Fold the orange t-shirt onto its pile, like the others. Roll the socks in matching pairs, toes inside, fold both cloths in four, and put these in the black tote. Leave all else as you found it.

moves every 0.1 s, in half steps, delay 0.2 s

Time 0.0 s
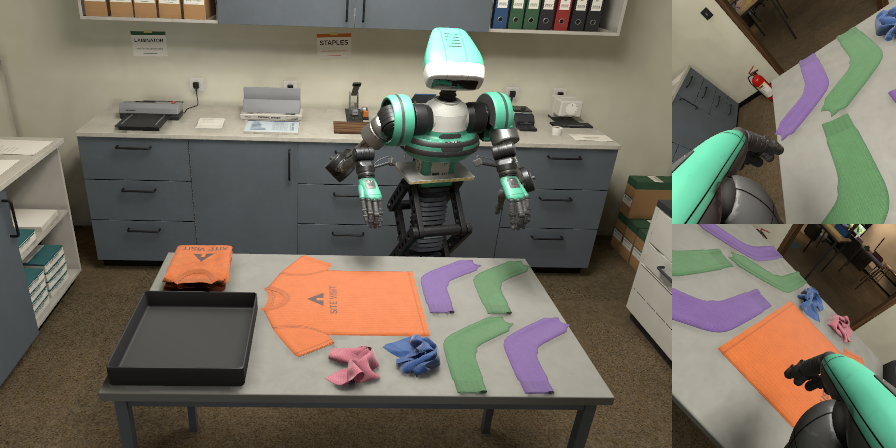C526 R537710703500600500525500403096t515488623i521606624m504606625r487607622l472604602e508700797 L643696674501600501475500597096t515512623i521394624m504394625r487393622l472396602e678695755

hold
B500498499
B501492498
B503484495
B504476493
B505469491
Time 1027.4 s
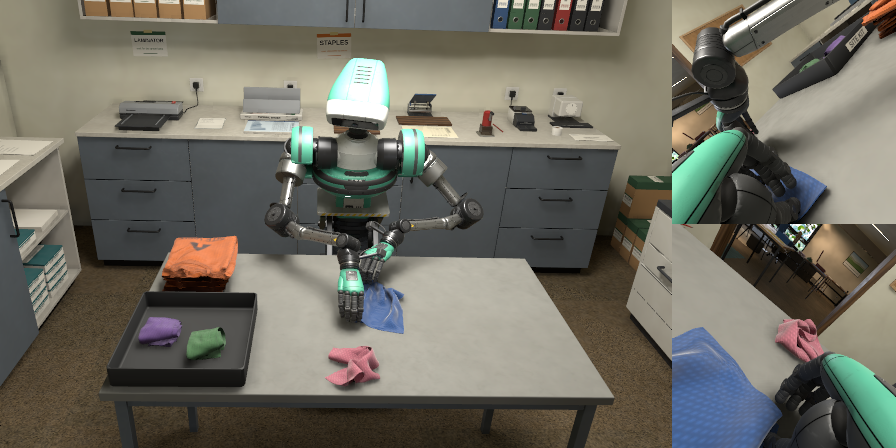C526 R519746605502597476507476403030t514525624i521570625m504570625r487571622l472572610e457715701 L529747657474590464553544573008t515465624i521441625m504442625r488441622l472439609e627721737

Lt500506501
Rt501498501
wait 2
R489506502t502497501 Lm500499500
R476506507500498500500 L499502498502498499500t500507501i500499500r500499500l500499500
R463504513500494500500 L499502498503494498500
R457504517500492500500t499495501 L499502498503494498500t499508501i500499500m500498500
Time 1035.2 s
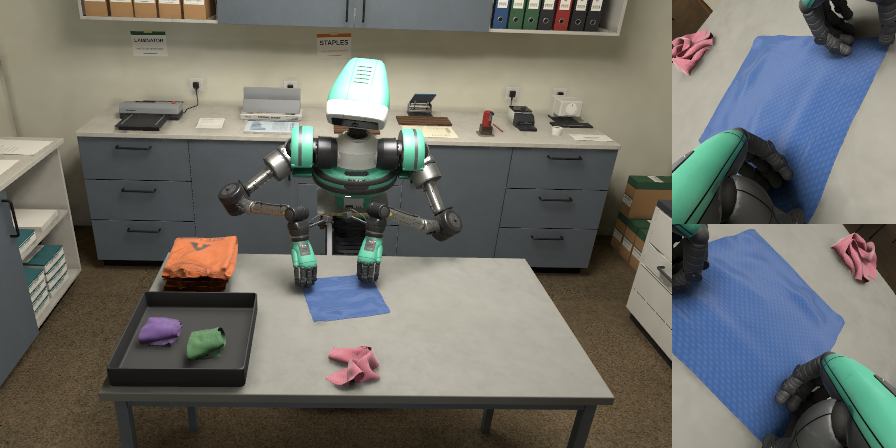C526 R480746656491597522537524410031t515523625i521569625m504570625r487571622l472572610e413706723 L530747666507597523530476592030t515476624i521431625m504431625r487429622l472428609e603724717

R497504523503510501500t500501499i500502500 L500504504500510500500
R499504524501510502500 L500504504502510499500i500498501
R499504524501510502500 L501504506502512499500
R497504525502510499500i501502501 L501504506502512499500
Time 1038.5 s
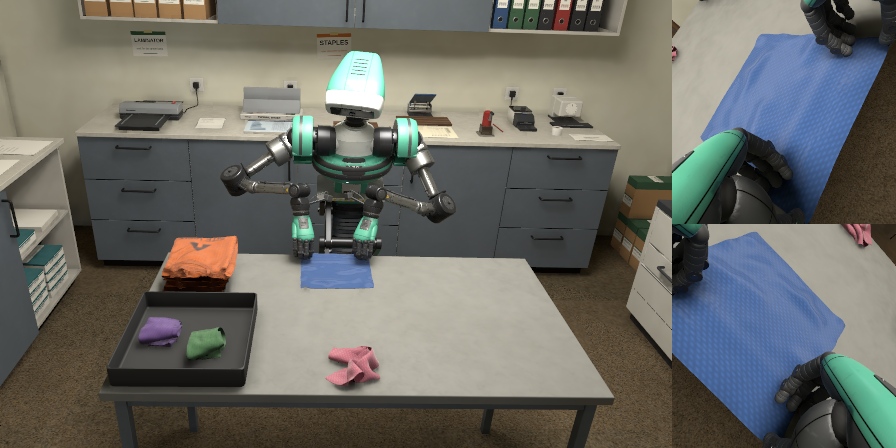C526 R478746702495597522522523405031t515524624i521570626m504570625r487571622l472572610e407705765 L529747704511597521544477587031t515476624i521429626m504430625r487429622l472428609e605723753

R499504514 L498504513i501499501
R498504513 L500504512
R497504511 L499506510
R498504508 L500506507i500499500
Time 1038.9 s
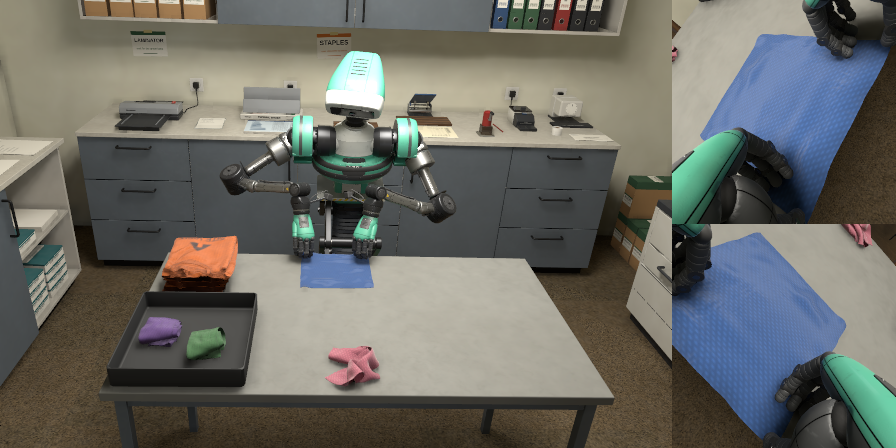C526 R478746705495597522522523405031t515524624i521571626m504570625r487571622l472572610e406705766 L529746706510597521544477587031t515476624i521429626m504430625r487429622l472428609e605723754

Ri500500501 Li500499500
R499504503
Li500499500
hold
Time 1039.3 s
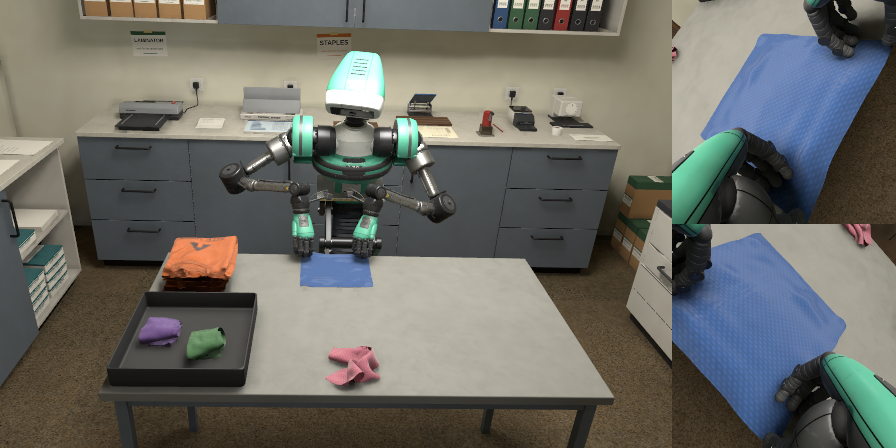C526 R478746706495597522522523405031t515524624i521570626m504570625r487571622l472572610e405704767 L529747707510597521544477587031t515476624i521430626m504430625r487429622l472428609e605724754

Ri500501499
R499508503 L501506502i500499500
Re503492505 Le501490509
Re504482507 L501508502e502478515
Re506476510 Le502470518
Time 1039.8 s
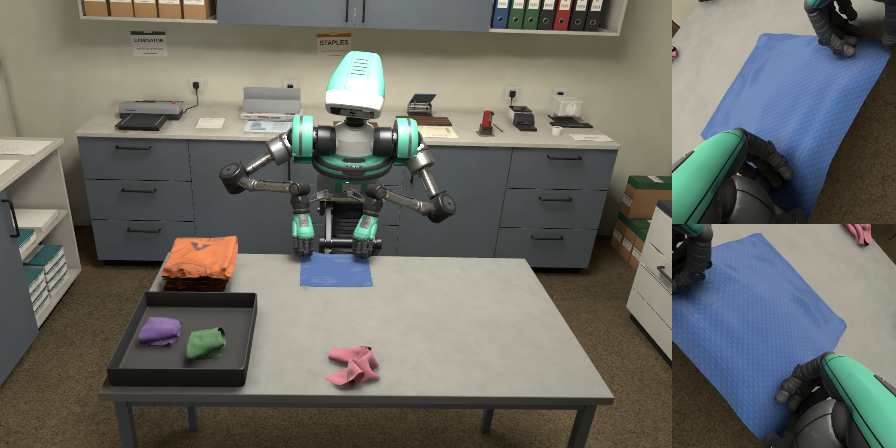C526 R478746706495597522522523405030t515524624i521569625m504570625r487571622l472572610e405704767 L529747707510597521544477587031t515476624i521431625m504430625r487429622l472428609e605724754

Re507476512 Le501468521
R500506500e507472512 Le501466521
Ri500501501e507470512 L500506500e500464519
Re507472512 Le500466519
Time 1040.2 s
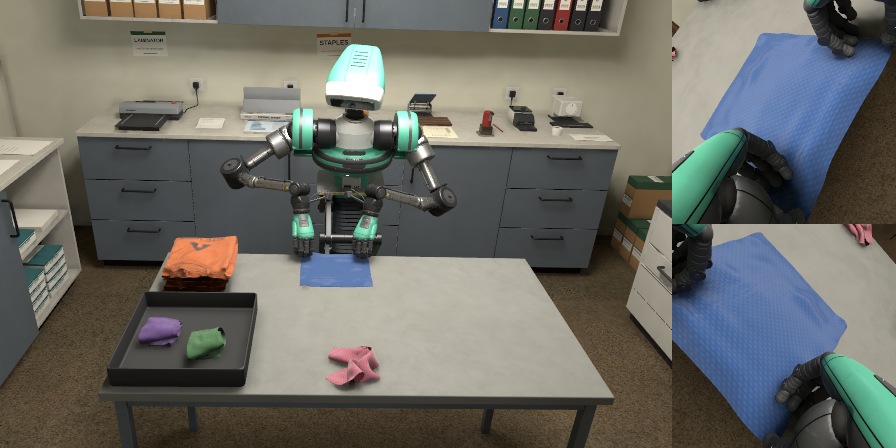C526 R478746706495597523522523405031t515524624i521570625m504570625r487571622l472572610e406700769 L529747707510597521544477587031t515476624i521430625m504430625r487429622l472428609e606718758

Re508476509 Li499498500e499468517
R498504501e507480507 L500504500e498474515
Re504484507 Le497480511
Ri500502500 L500502500
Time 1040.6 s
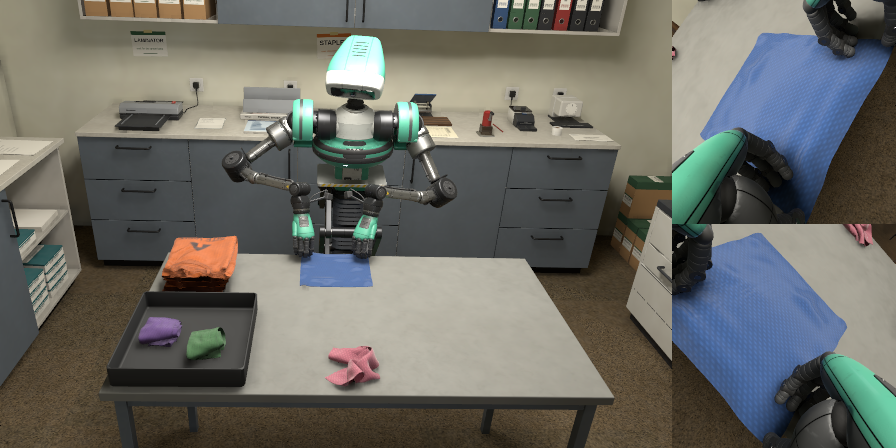C526 R478746706495597522522523405030t515524624i521569625m504570625r487571622l472572610e408692772 L529747707511597521544476587031t515476624i521430625m504430625r487429622l472428609e605709762

R500504500
Li501498501
Ri500503501
hold
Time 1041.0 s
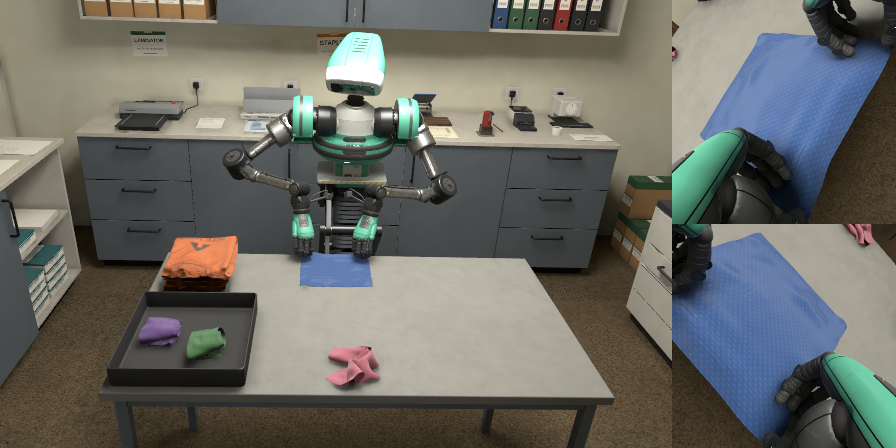C526 R478746706495597522522523405030t515524624i521569625m504570625r487571622l472572610e409691772 L529747707510597521544477587031t515476624i520430625m504430625r487429622l472428609e605708763

hold
Ri500504501
R498502504497498499500t500498500i500506501m500502500r500501500l500502500 L502502503498498501500t500502500i501496501m500499500r500499500l500498500
R495498508492498498500 L502498508492494502500
R494492513486496497500t500496500i500509500m500504500r500503500l500504500 L504492514486488504500t500504500i500493500m500497500r500497500l500496500
R494486518481494495500 L504488518481484507500i500494500m500497500
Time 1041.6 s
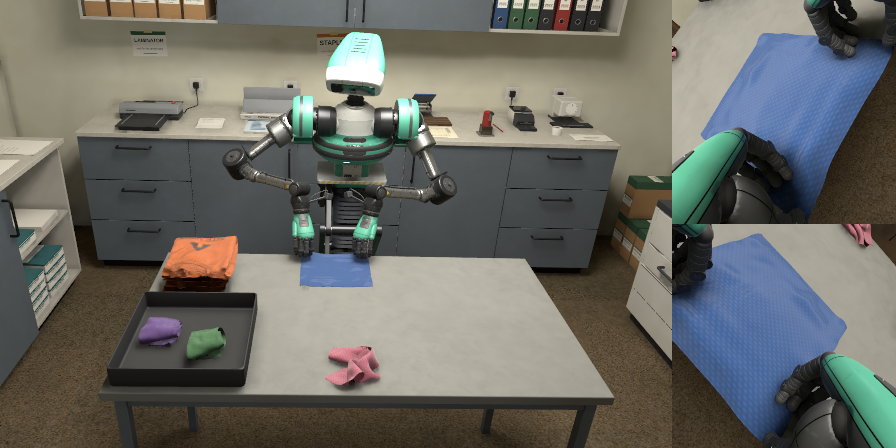C526 R478746706495598521522522405031t515524624i521569625m504570625r487571622l472572610e408691773 L529747707510597520543478587031t515476624i521430625m504430625r487429622l472428609e606708763

R494484520475492494500t500496500m500504500r500505500l500505500 L508486521476482510500t500504500i500496499m500495500r500495500l500496500
R494486520474492492500i500499500 L508488521475482508500t500503500i500499500
R494490518474492492500t500496500i500501500m500504500r500504500l500504500 L504492518475482508500t500504500i500498500m500496500r500496500l501496500
R495496515474494492500i500501500 L504498514475484508500
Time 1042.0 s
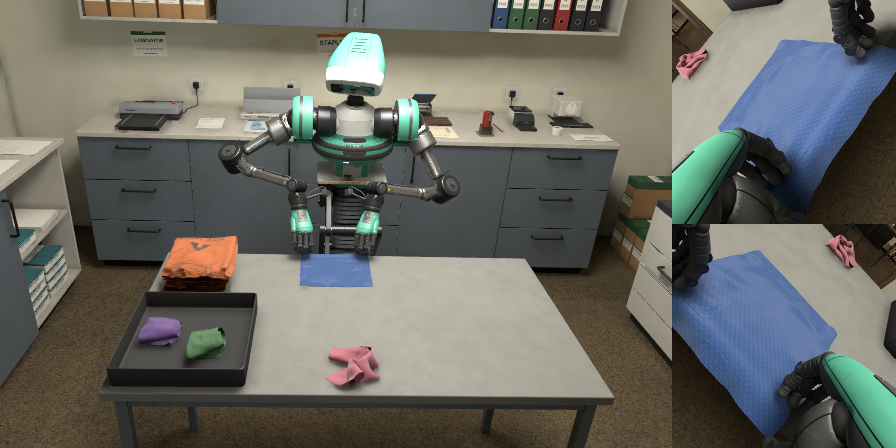C526 R477744709499600505528505404042t515519624i521578625m504575625r487575622l472578610e401685782 L530745710502600505533495594042t515481624i521423625m504425625r487425622l472423609e612710772

R494502513473496491500t500496500m500503500r500503500l500503500 L504502514472490508500t500503500m500497500r500497500l500497500
R494506513470498490500 L504506514469496507500
R497508514470500490500t500497500i500502500m500502500r500502500l500502499 L504508514469498507500t500503500i500498500m500498500r500498500l500498500
R497512514470500490500 L503512512469500507500e523494545
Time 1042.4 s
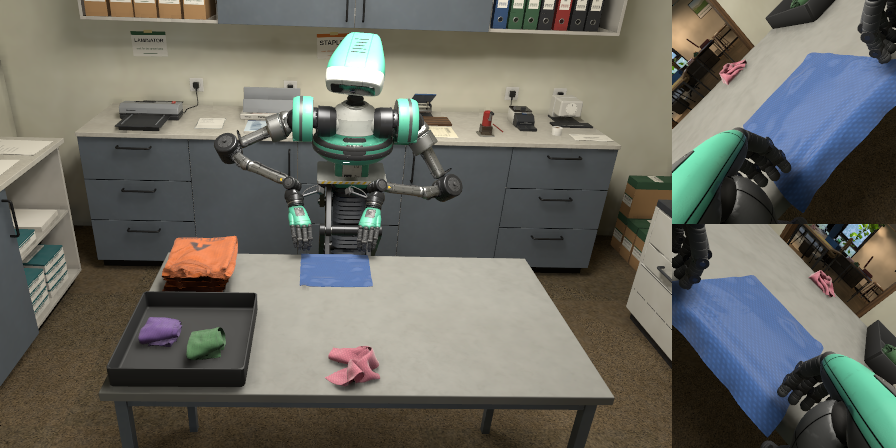C526 R476743711504599488531487406047t515516624i521579625m504578625r487578622l472581610e397680788 L531744713497599488524513596047t515484624i521422626m504422625r487422622l473419609e615712779

R496514512469500491500t500498500i500502500m500502500r500502500l500502500 L502516511467500508500t500503500i500498500m500498500r500498500l500498500e518494545
R497516511468500489500 L504516510467500508500e513500544
R496518509469500488500t500498500i500502500m500502500r500502500l500502500 L504518510469500507500t500502500i499498500m500498500r500498500l500498500e507506542
R498516508470500490500r500502500 L502516508469500507500e502506538
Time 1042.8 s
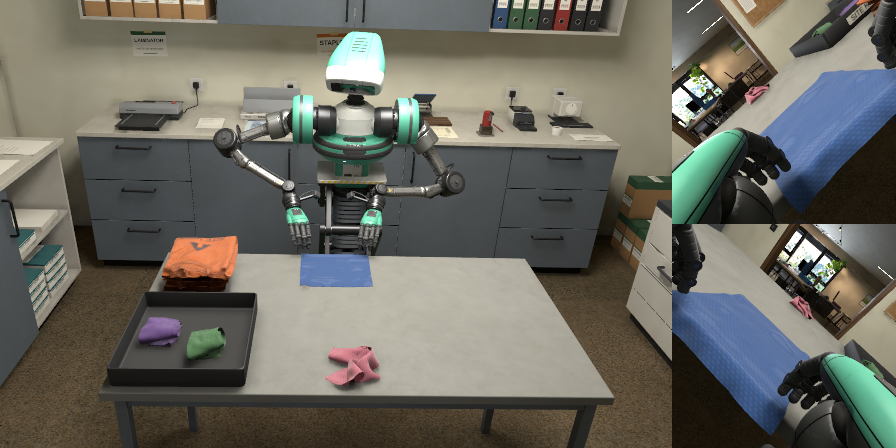C526 R475745713511593466529464411052t515513624i521580625m504580625r487581622l472583609e396678794 L531746714491593465522536591052t515487624i522420626m504420625r487419622l473417609e619711788

R497514507469500491500 L501514506467500508500e499506536
R498514504468500489500 L502512503467500508500i500499500e494508529
R498510501468500489500 L501510502467500508500e490508522
R502510499468500489500 L502510499468498505500e488510515
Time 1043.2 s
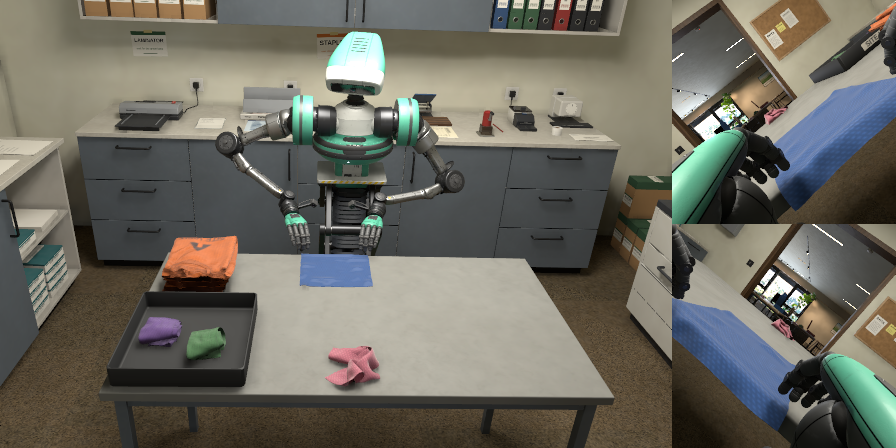C526 R475748714518582446525443422056t515511624i521582625m504582625r487583622l472585609e397683800 L531749715486582444519557580055t515488624i521418626m504418625r487418622l472415609e620712797

R502510496468500489500r500499500l500499500 L500510496468498505500i500501500
R503510493469500491500 L498510492467500508500
R505506492470500490500t500504500i500499500m500499500r500498500l500499500 L498508492467500508500t500497500m500501500r500501500l500501500
R504506491470500490500t500508500i500496500m500498500 L498506489469500507500t501493500i500503500m500502500
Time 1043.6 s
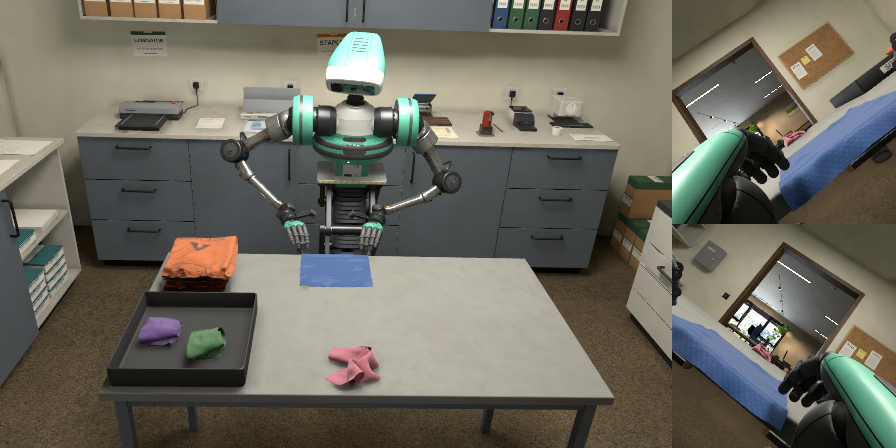C526 R475750713524563426519422440056t515511624i521582625m504582625r487583622l472584609e403693805 L531751715482563425515577562056t515489624i521418626m504418625r487418622l472415609e617715800

R504504488470498490500t500504500i500495500m500495500r500496500l500496500 L497504488471500506500t500496500i500504500m500505500r500505500l500504500
R506500482473498491500t501508500i500495500m500497500 L496500482474500507500t500492499i500505499m500503499l500504500
R507496484481500493500t500501500i500498500r500498500 L496496482480500505500t500499500i500502500m500502500r500502500l500501500
R505494490t500499500i500499500m500498500r500495500l500495500 L498494489i500501500m500502500r500504500l500504500
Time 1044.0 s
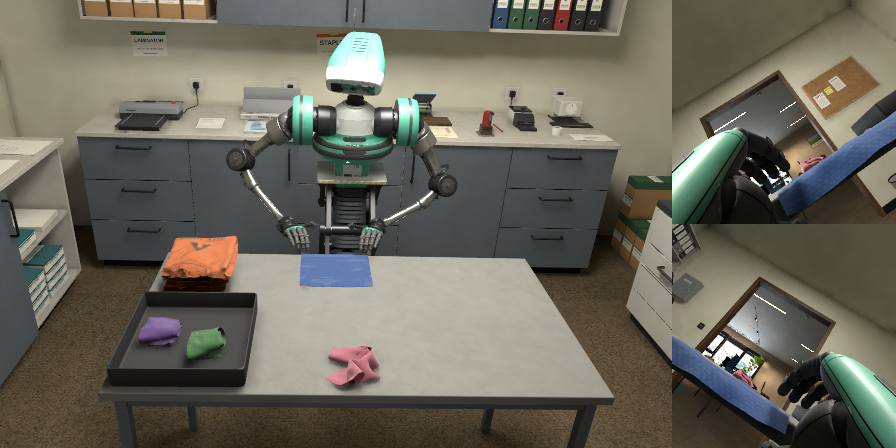C526 R476751711528546416514411457048t515517624i521579625m504580625r487581622l472583609e407700804 L530752712479546414511589545048t515484624i521421626m504420625r487419622l472417610e613717798

R502494496504500502500t500506499i500495499m500496499r500493500l500493500 L498492497502500499500t500494499i500504500m500503500r500506500l500507500
R499492498510500505500t500501500i500498500m500498500r500498500l500498500 L502492499511500498500t500499500i500502500m500502500r500502500l500501500
R499492498513500506500t500503500i500495500m500494500r500496500l500495500 L502492499514500496500t500497500i500505500m500506500r500506500l500503500
R500492500514500503500t500502501i500496501m500496501r500495500l501494500 L500492500514500496500t500498500i500505500m500509500r500506500l500504500
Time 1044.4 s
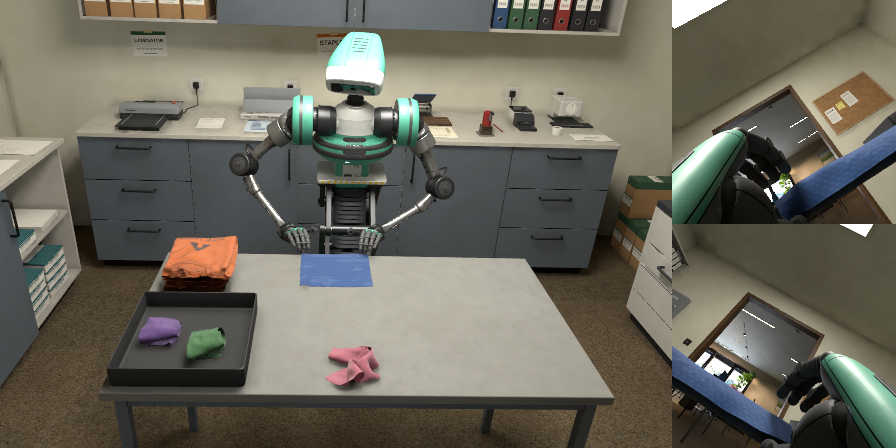C526 R477749709529540413513408462039t515521624i521574625m504576625r487574622l472575609e409702803 L530751709478540411509592538040t515479624i521425625m504424625r487426622l472424610e612718796

R500494500512500504500i500495500m500491500 L500494500512500497500t500495500m500510500l500510500
R500496500509500504500t500503500i500495500m500495500r500495500l500495500 L500496500511500498500t500497500i500505500m500505500r500505499l500504500
R502496499506500501500t500505500i500495500m500495500r500496500 L500496500506500499500t500497500i500505500m500503500l500504500
Rm500497500 Lt500497500r500502500
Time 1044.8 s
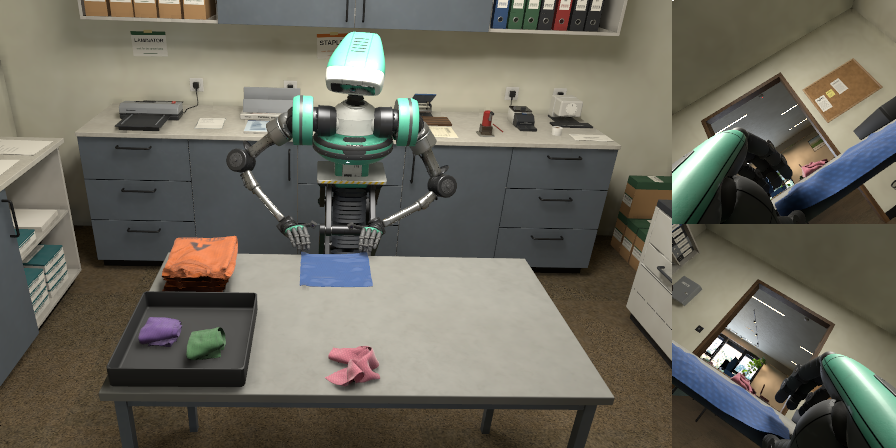C526 R477748709527549417516413454031t515523625i521569626m504569625r487569622l473569609e406698804 L530750709479549415512587547029t515476624i521430625m504434625r487432622l472430610e614717797

Rt500502500i500499500m500499500r500498500
Rt500506499i500495499m500497500r500493500l500494500 Lt500499500r500501500l500502500
Rt499502500i500499500m500499500r501500500l501500500 Lt500495499i500504499m500502500r500506500l500506500
Ri500499500r500498500l501498500 Lt500497500i500502500r500502500l500502500
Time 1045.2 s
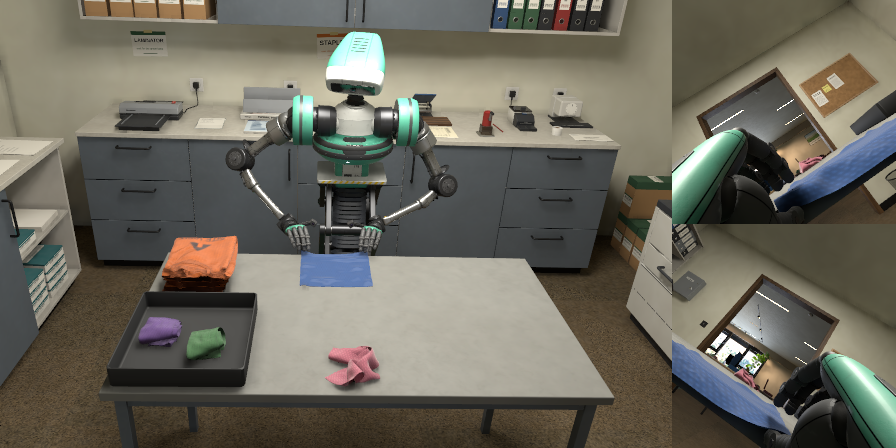C526 R477748709527550418516414452023t516527624i521565626m504565625r487565622l472567609e406698804 L530749710479550416512586549023t515473624i521435625m504435625r487434622l472432610e614717798

R500500500503500501500t500504499i500498499m500499499r500496500l500496500 L500500500502500499500t500494499i500503500r500504500l500504500
Rt500502500i500498500m500498500r500499500l500499500 L500500500504500500500t500501501i500500501m500501500r500499500l500499500
R498500501503500501500t500503499i500498500m500499500r500496500l500497500 Lt500500501r500501500l500501500
R498500501504500502500t501508498i500496499m500498499l500498500 L500500500502500499500t500492498i500505498m500503499r500504500l500504500
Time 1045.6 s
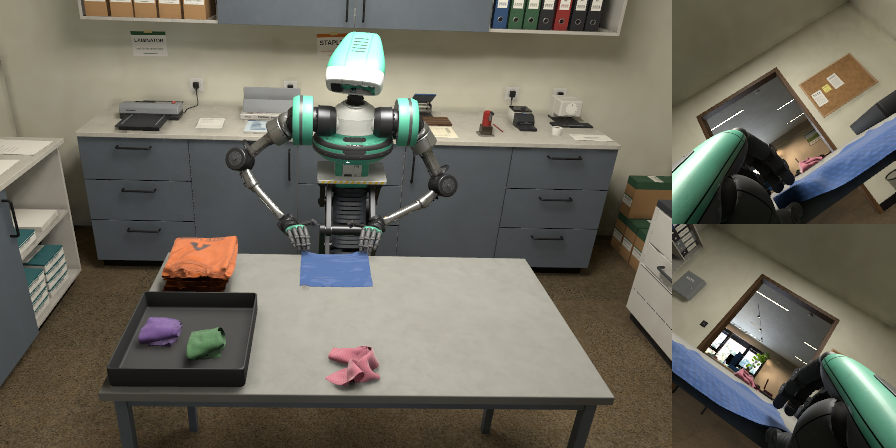C526 R477748709527551418516414452018t515530624i521563625m504564625r487562622l473563609e406698804 L530749710480551416512586549017t515469624i521437625m504437625r487438622l472436610e614717798

Rt500499500i500499500m500499500r500499500l500499500 L500500500503500498500t500499500i500502500m500502500r500501500l500501499
Rt501506499i500497499m500498500r500498500l500498500 Lt500496499i500503499m500501500r500503500l501503499
Rt499497502i500501501m500499501r500503500l500503500 Lt501492498i500504499m500501500r500502500l501502500
Rt500502500i500499500m500499500r500498500l500498500 Lt501485495i500508497m500503498r500503500l500503500
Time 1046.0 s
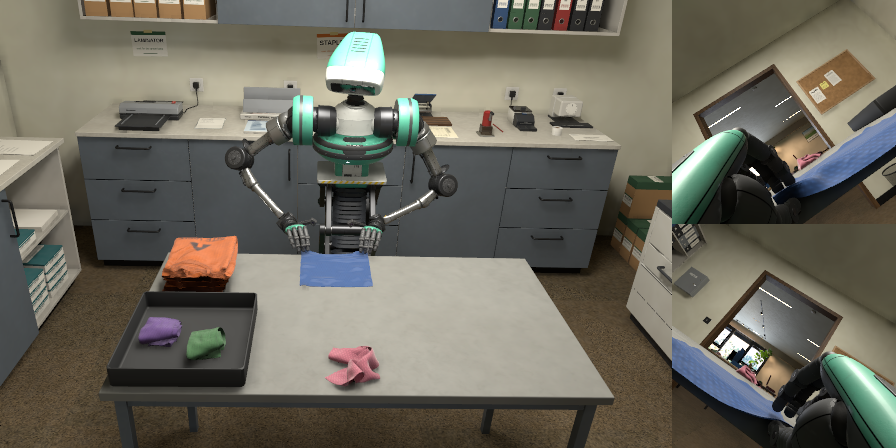C526 R477748709527553419517415450009t516536623i521559625m504562624r487558622l472561609e406697804 L530750710480553418513585551010t515465623i520440624m504439624r487441622l472439609e614717798

Rt501509497i500495499m500497499r500497500l500497500 Lt501489496i500506498m500503499
Rt500498500i500501500m501500500r500502500l500502500 Lt500495499r500502500l500502500
Rm500501500 Lt500498500i500503500
Rt499495502i500502501m500501501r500500499l500499500 Lt501493498i500505499m500502500
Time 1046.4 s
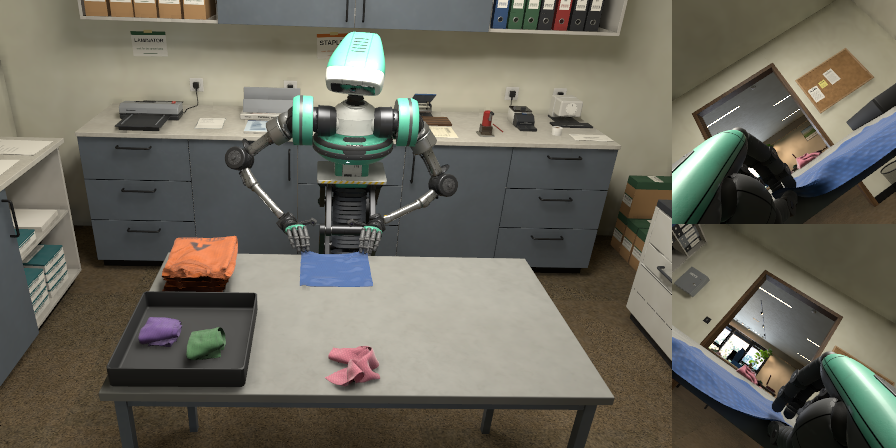C526 R477748709527553419517415450003t516540622i521557624m504559625r487557622l472559609e406697804 L530750710480553418513585552000t516458621i521444624m504442624r487443622l472442609e614717798

Rt500505499i500497499m500498499r500495500l500495500 Lt501491496i500507498r500502500l500502500
Rt500500501i501500500m499500500r500498500l500498500 Lt501492497m500502500
Rt500506498i500497499m500498499r500497500l501497500 Lt500495499i500505499r500502500l500502500
Rt500498501i500501501m500500501r500501500l500501500 Lt501490496i499508497m500502499
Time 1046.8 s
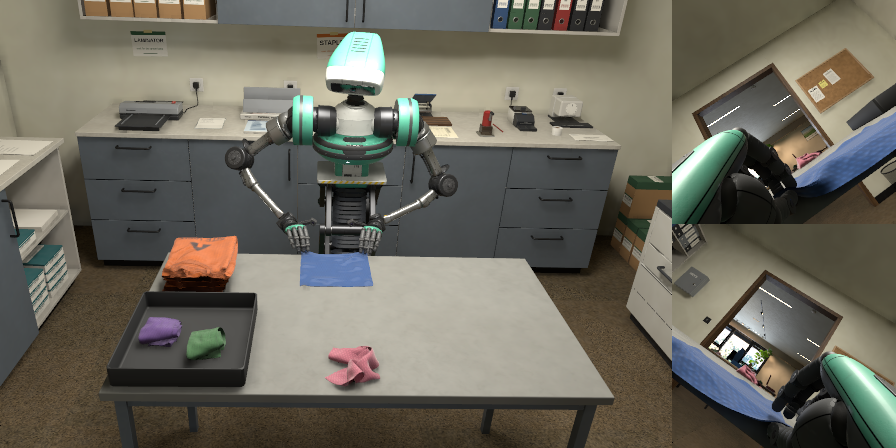C526 R477748709527553419517415450006t515538623i521558625m504559625r487557622l472558609e406697804 L530750710480553418513585552000t516458622i521444624m504443624r487445622l472443609e614717798

Rt500501500i500501500r500499500l500499500 Lt501488495i499509497m500503499r500501500l500501500
Rt501509497i500497498m500498499r500499500l500499500 Lt501489496r500501500l500501500
Rt500499500i500499500m500499500r501500500l501500500 Lt501490497
Rt500505498i500497499m500498499r500498500l500498500 Lt501491497i500508498r500501500l500501500
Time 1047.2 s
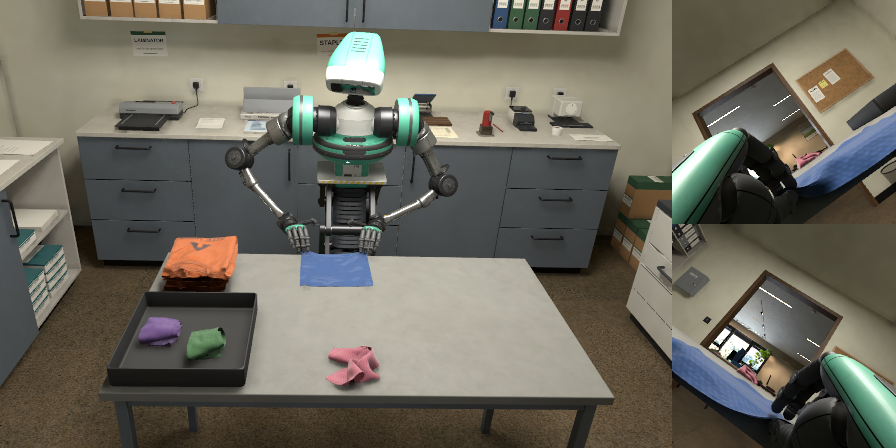C526 R477748709527553419517415450006t515537624i521558625m504559625r487556622l472558609e406697804 L530750710480553418513585552000t516457622i521444625m504444624r487447622l472445609e614717798

Rt501511496i499493498m500497499 Lt500492497r500501500l500501500
Rt503521491i499489496m500494498 Lt501485494i499512496m501504499r500501500l500501500
Rt503523489i499487495m500494497 Lt502477488i499516493m501506497r500501500l500501500
Rt503523489r500499500 Lt503476488i499516493m501506498r500501500l500501500
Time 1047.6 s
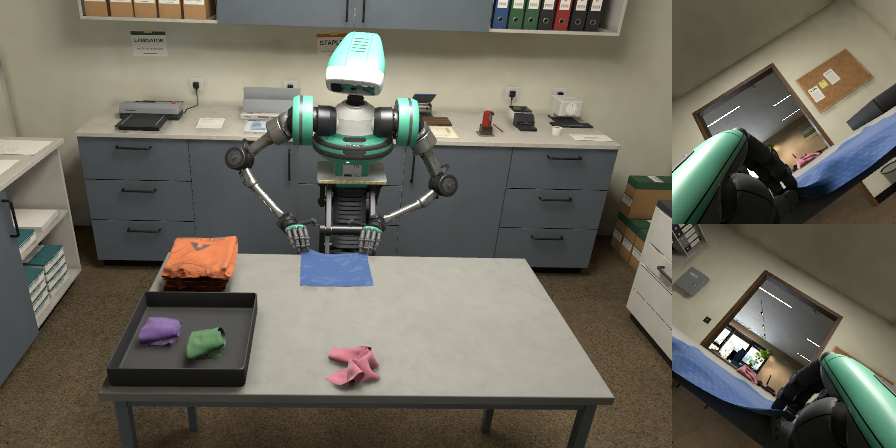C526 R477748709527553419517415450000t516542622i521556624m504557624r487555622l472556609e406697804 L530750710480553418513585552000t516458623i521444625m504445624r487448622l472446609e614717798

Ri499485494m501495498l500499500 Li498517493
Rm501494498r500499500 Lt502476488i497516493m500506498
Rr500499500 Li498517493r500501500l500501500
Rt504521489l501499500
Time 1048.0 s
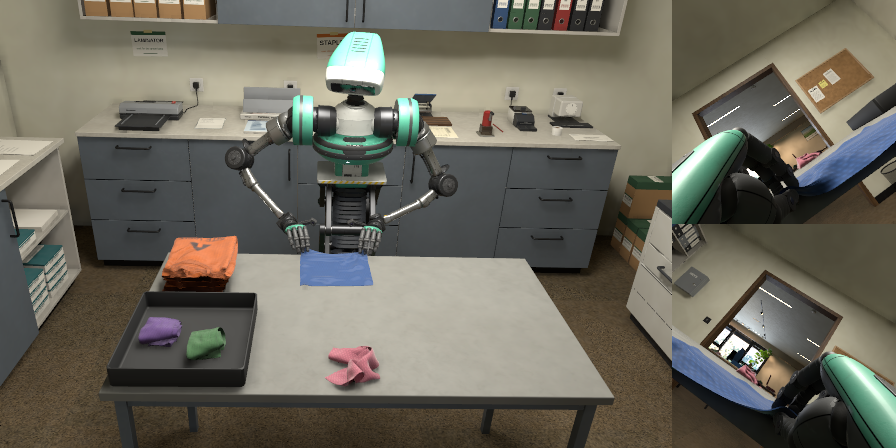C526 R477748709527553419517415450000t514546621i520558625m504556624r487553622l472555609e406697804 L530750710480553418513585552000t516457622i521445625m505446624r487449622l472447609e614717798

Ri500483494 Lt502475488i497517493r500501500
Lm500506498r500501500l500501500
R500498500503500501500 L500496500503500501500m500506497
R501490497507500500500t504522489m500493497r500499500l500499500 L501490497506500501500i498519492r500501500
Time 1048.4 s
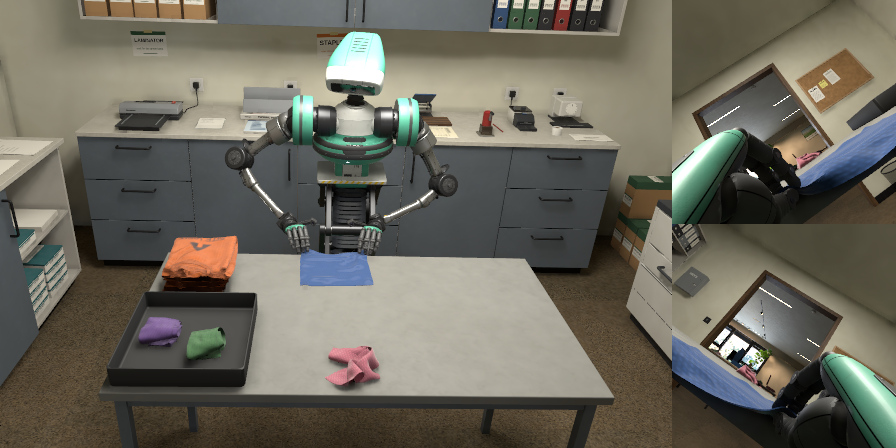C526 R477748709527553419517415450000t514546621i521557625m504555624r487552622l473554609e406697804 L530750710480553418513585552000t516456622i522444626m504447624r487450622l472448609e614717798

R501482494512500500500 L500482493512500500500l500501500
R501474490517500501500i498484493 L501474490517500501500
R500468484522500501500r500499500 L501468486522500501500t505475487
R501464478524500501500 L500466481524500501500
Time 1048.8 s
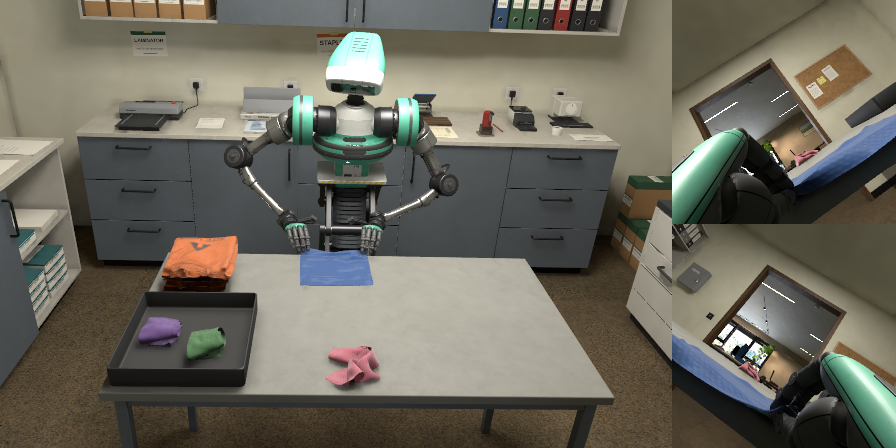C526 R477747708527557422517418446000t514546621i522557625m504555624r487552622l473554609e404695804 L530748709480557420513582556000t514456622i516443626m504447624r487451622l472449609e615716798

R501464476527500502500 L500466477526500500500
R501466471527500502500 L502466473527500502500
R502468468526500500500 L502468468527500502500
R502472466526500500500 L501472467527502502500
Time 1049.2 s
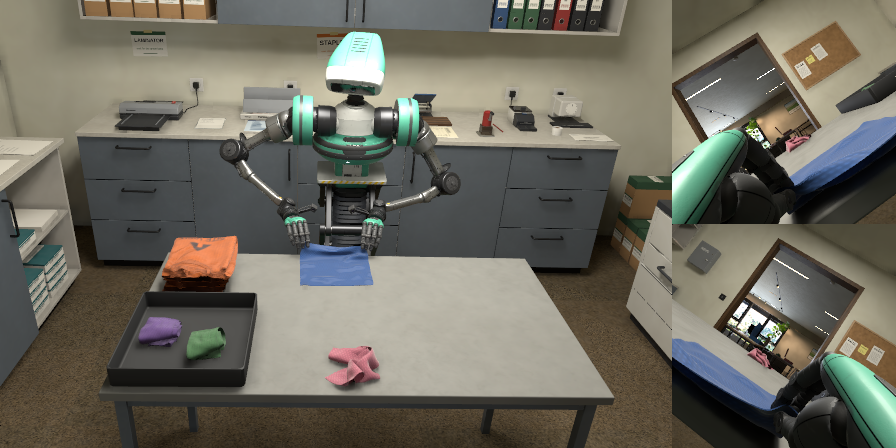C526 R477740704526570434518429432000t514546621i521557625m504555624r487551622l473553609e400689801 L530742705480570432512571569000t514456622i516443626m504447624r487451622l472450609e617715797

R502476466529502501500m501493497 L501476467529502501500
R502478466529502501500 L502478466529500501500
R501480464529500501500 L500480465529500501500e498480443
R500484462529500501500 L501484464527500502500e496478444
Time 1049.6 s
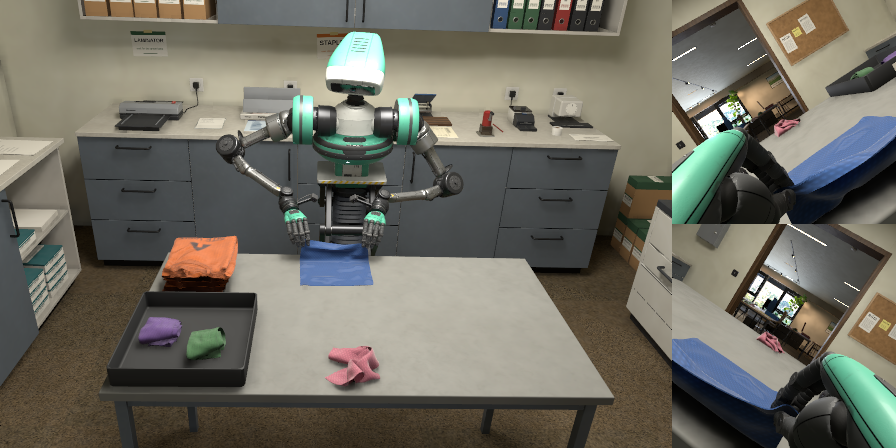C526 R478734697525584451518446418000t514547621i521557625m504555624r487551622l473553609e398683791 L530736698479584449512554584000t514456622i517443626m504447624r487451622l472450609e617712785

R500484462529500501500 L503486463527500502500
R503488463528500499500 L502488461529500501500
R502490461526500500500 L501488460529500501500
R501494460527500502500 L500494462527500502500
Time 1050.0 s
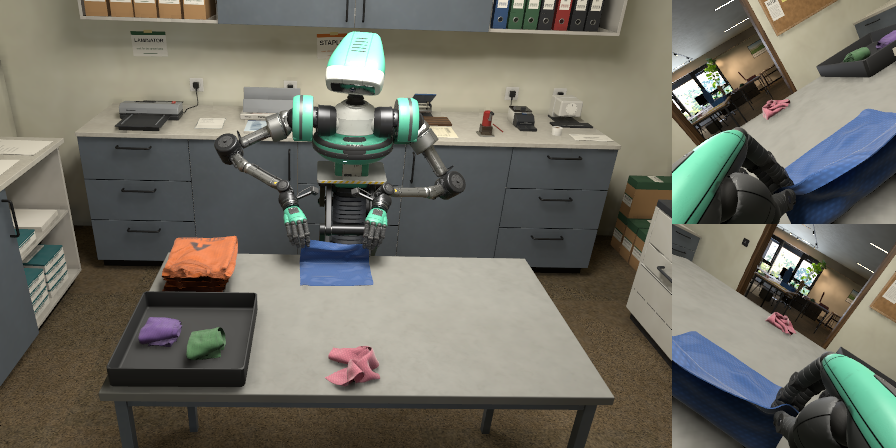C526 R478731690524592469518465408000t514547621i521557626m504555624r487551622l473553609e399680782 L531733691478592467511535593000t514455622i517443626m504447624r487451622l472450609e616707773

R503498458529500501500 L502498461527500502500
R504502460529500501500 L502502457527500502500
R503506458527500502500 L502506457529500501500
R502510457527500502500 L502508457528500499500t504476488
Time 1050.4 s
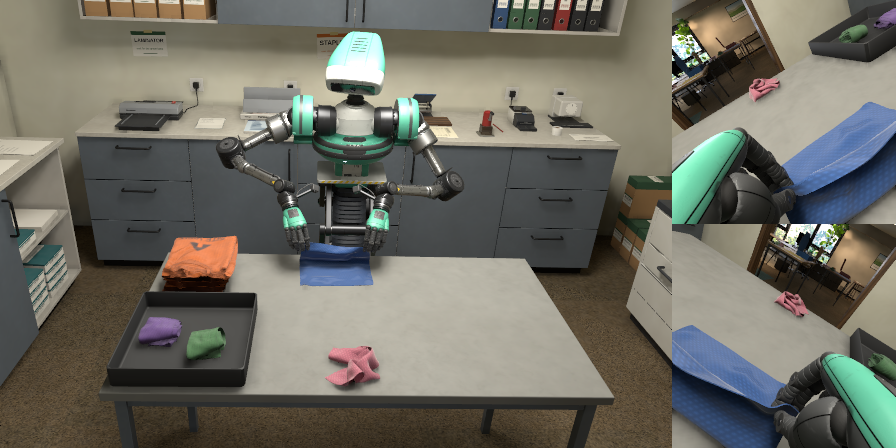C526 R478731683524596486519482403000t514547621i521557626m504555624r487551622l473553609e403681774 L531732684477596485511518598000t514455622i517443626m504447624r487451622l472450609e612705766

R503510458526502500500 L502510457526500500500
R502512461526502500500 L502512461524500501500m501507497
R501514464524500501500 L502512466523500503500
R503514467522500501500 L503514467522500501500
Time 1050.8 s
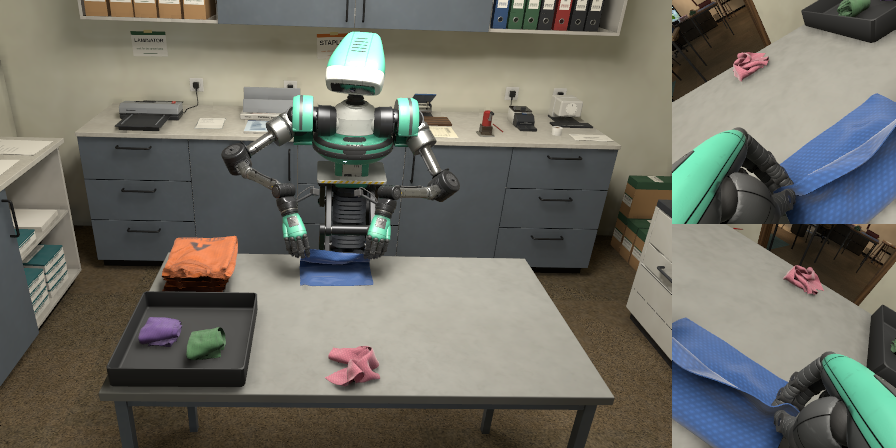C526 R479733673523597509518504402000t514548621i521557626m504555625r487551622l473553609e413684760 L531734674477597507510495599000t514455622i516443626m504447624r487451622l472450609e603700754

R503516470520500502500 L502516468519500500500
R501518471518500503500 L500518469519500500500
R500518474517500501500 L500516474517500501500
R500514481512500500500 L500512481513500502500
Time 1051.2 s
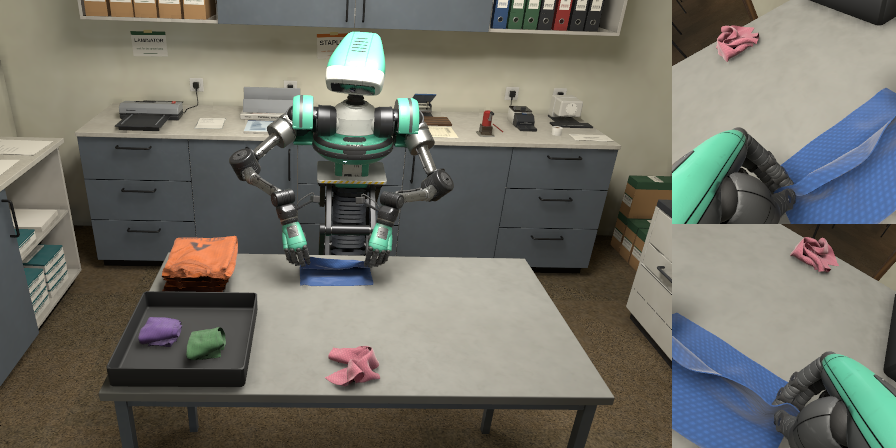C526 R479736668522595523519519404000t514548621i521558626m504555625r487551622l473553609e420685753 L531737668476595521511481598000t514455622i517443626m504447624r487451622l472450609e598698749

R501508490507500500500 L501510490507500500500
R500502496 L502504496
R500500500
L500498500
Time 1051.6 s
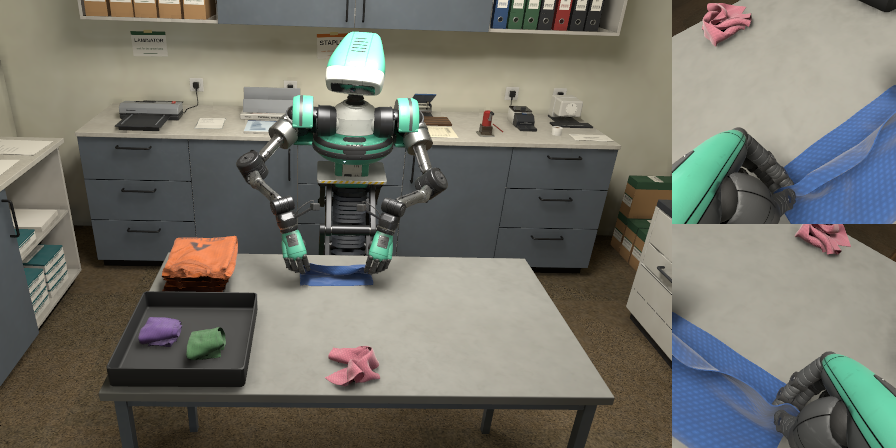C526 R479739663522592533519529406000t514548621i521558626m504555625r487551622l473553609e427685747 L531740664475592531511471595000t514455622i517442626m504447624r487451622l472450609e591695745

hold
R500500500
hold
hold
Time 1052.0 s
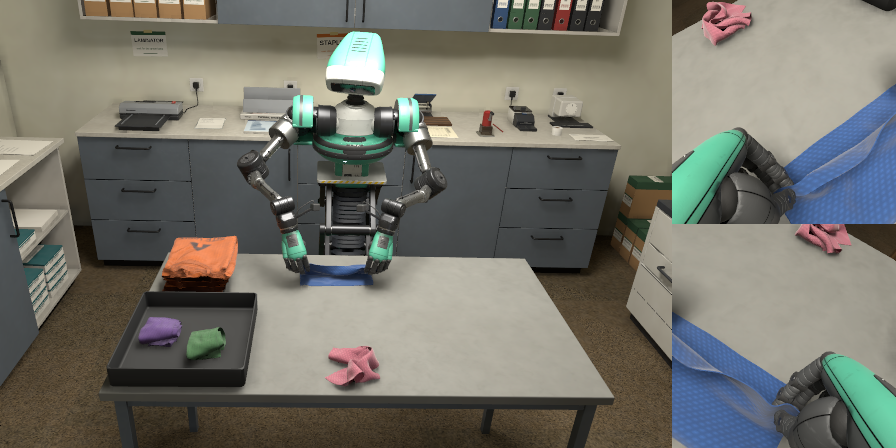C526 R479739663522592533519529406000t514548621i521558626m504555625r487551622l473553609e427685747 L531740664475592531511471595000t514455622i517442626m504447624r487451622l472450609e591695745

hold
R501502497506500501500 L501502497504500500500
R500506493510500501500 L501506494512500500500
R501508486514500501500 L501508490517500501500
R501512483520500502500 L500512488519500500500
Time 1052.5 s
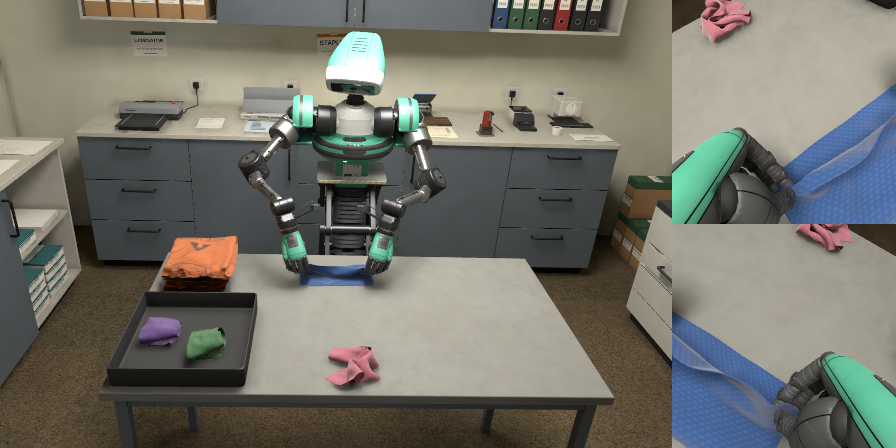C526 R479740663522591536519532407000t514548621i521558626m504555625r487551622l473553609e429684745 L532741664476591534511467594000t514455622i516442626m504447624r487451622l472450609e589693744

R502514485522500501500 L500512488519500500500
R501512486520500502500 L500514488520500502500
R501512486520500502500 L498512489520500502500
R502512487520500502500 L499512491519500500500
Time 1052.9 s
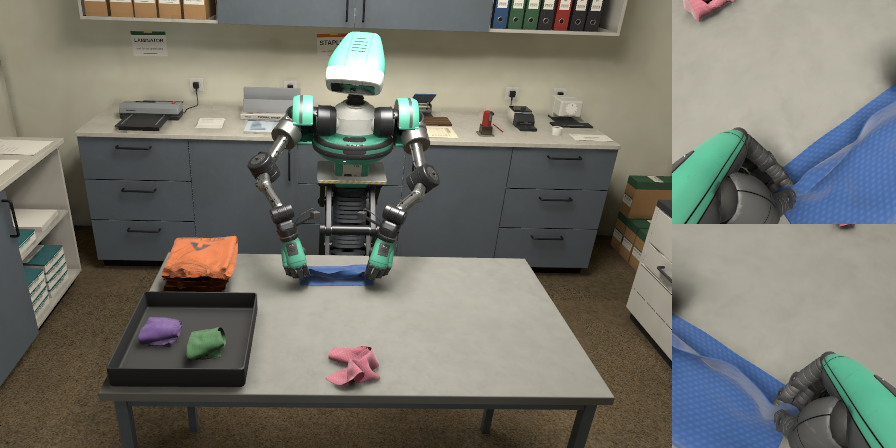C526 R479742660522585548519544412000t514548621i521558626m504555625r487551622l473553609e438683740 L532743662475585546511456589000t514455622i516442626m504447624r487451622l472450609e583689740

R501510490515500502500 L500510493513500499500
R500506496508500502500 L501506497506500499500e435440486
R498504501 L503502501e464464494
L502500503502498499500e487488498
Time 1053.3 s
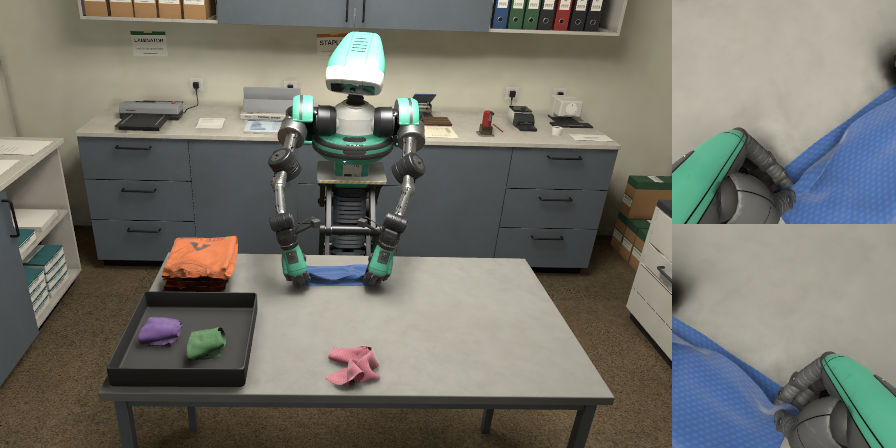C526 R480744658521578558519555419000t515548621i521558626m504555625r487551622l473553609e457675732 L531745661474579556512445583000t514455622i516442626m504447624r487451622l472450609e568677735

L501500502e497498499
R498500501 L500502500500500500500
Re502498499
Re509494499 L500498500
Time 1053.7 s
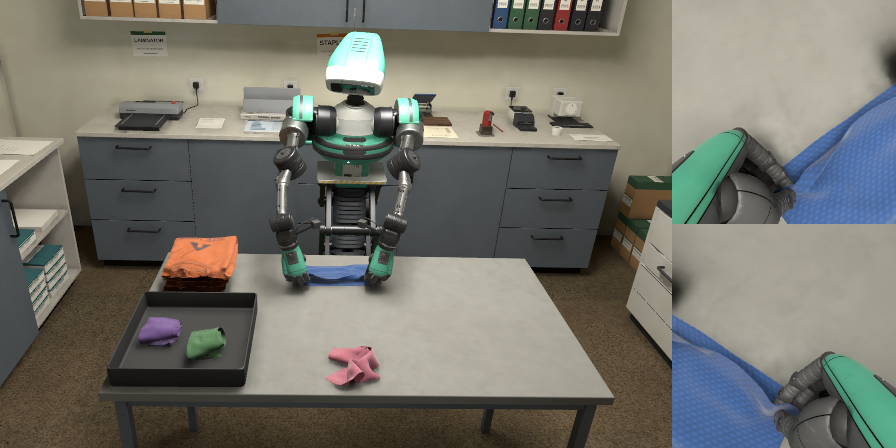C526 R479744658521578559518556419000t515548621i521558626m504555625r487551622l473553609e462673731 L532745661474579556511444582000t514455622i516442626m504447624r487451622l472450609e563672734

hold
hold
hold
hold
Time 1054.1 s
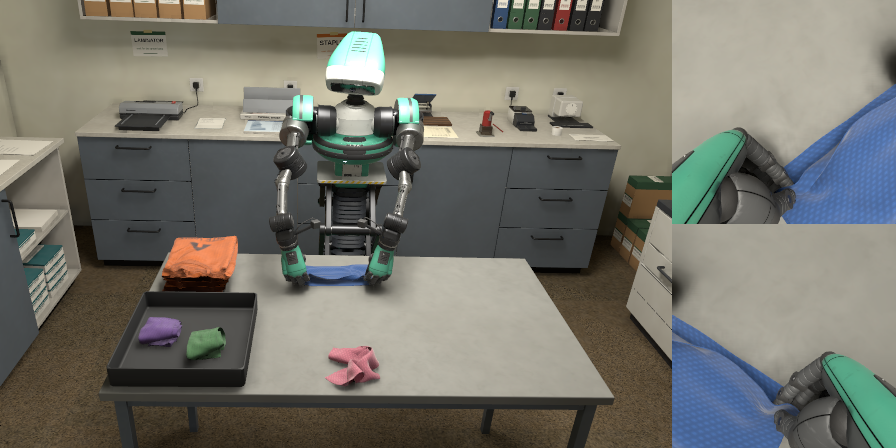C526 R479744658521578559518556419000t515548621i521558626m504555625r487551622l473553609e462673731 L532745661475579556512445583000t514455622i516442626m504447624r487451622l472450609e563672734

R500500496496500500500t504518491e465518508 L501500494496500500500t504478489i503520492m501507497e533530503
R501500494490500499500t502508496i499489495m500496498r500503500l500502500e432532516 L501500494490500499500t503488494i503515494m501503498r500497500l500497500
R502502496485500498500t501493502i500497499m500502500r500507500l500505500 L502502499486500499500t501503500i503504498m500497500r500493500l501493500
R503500493482500497500t501487504i500500499m500503501r500508500l499507500 L499500498481500500500t499508502i502501499m500497501r500493500l500492500
R500498493479500496500t501481504i500505500m500508501r500508500l500509500 L501498497479502501500t499515503i502494499m500491501r500490500l500491500
